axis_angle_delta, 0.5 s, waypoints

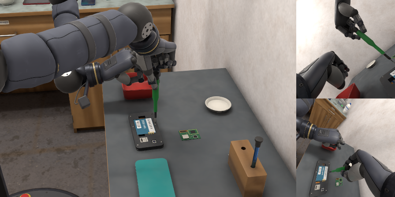R 471 -91 1018, 16 1 -99, 20 98 4, 3, tips 15 34 124, 16 59 125, 6 45 63, -10 43 56, -22 42 50. L 455 31 963, 82 31 -49, -51 -1 -86, 0, tips 21 -44 80, 18 -48 125, 6 -43 74, -10 -40 67, -22 -39 60. Base. Camera 509 -868 1489, -6 83 -56, 100 7 -1

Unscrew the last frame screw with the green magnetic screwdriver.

right position: 0.0 0.0 -0.3; rotation: 0.00 0.01 1.00 36.6; gripper: 0.0; thumb: 0.2 1.8 -0.6; index: 0.3 -1.8 -0.7; middle: 0.0 0.0 0.0; ring: 0.0 -0.1 0.0; little: 0.0 0.0 0.0
left position: 0.0 0.0 0.0; rotation: 0.15 0.08 -0.99 0.8; thumb: 0.0 0.0 -0.1; index: -0.1 -0.1 0.0; middle: 0.0 0.0 0.0; ring: 0.0 0.0 0.0; little: 0.0 0.0 0.0
base: 0.1 0.0 0.0
